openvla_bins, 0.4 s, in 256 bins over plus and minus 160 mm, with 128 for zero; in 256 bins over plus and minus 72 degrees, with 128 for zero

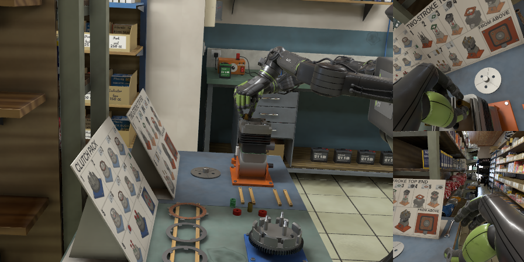R 196 -125 1950, -52 74 -43, -83 -56 3, 47, tips 15 16 124, 21 78 126, 4 78 126, -13 78 122, -28 80 109. L 174 -59 1672, -4 96 27, 95 -5 31, 3, tips 15 -34 125, 16 -61 126, 7 -43 74, -10 -40 66, -21 -40 59. Base. Camera 611, 5 -96 -27

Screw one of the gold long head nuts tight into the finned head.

128 128 127 128 128 128 124 128 128 128 128 128 128 128 128 128 128 128 128 128 128 128 127 128 128 127 152 135 0 129 112 122 131 141 122 128 128 126 128 128 126 128 128 127 128 128 128
